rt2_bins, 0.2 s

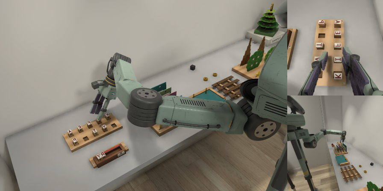R 827 151 76, 19 54 -82, 94 -33 0, 36. Base. Camera 115 677 814, 51 -61 -61, -79 -60 -6

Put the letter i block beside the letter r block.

0 132 125 126 128 128 128 178 128 128 128
